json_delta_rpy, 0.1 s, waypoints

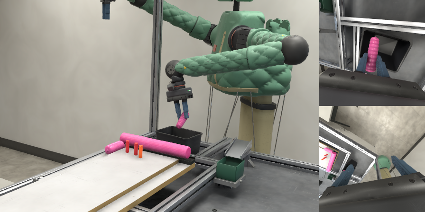R 817 133 644, 0 0 -100, 0 -100 0, 110. L 520 536 228, -15 25 -96, 60 -75 -29, 26. Camera 1056 2173 640, -25 -95 -21, -97 24 4

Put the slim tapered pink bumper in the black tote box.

{"right": {"position": {"x": -0.5, "y": 0.2, "z": 0.2}, "rotation": {"roll": 0.1, "pitch": -0.1, "yaw": 0.0}}, "left": {"position": {"x": -5.9, "y": -16.7, "z": -1.2}, "rotation": {"roll": 0.1, "pitch": 2.4, "yaw": -0.3}, "grip": 0.20}}
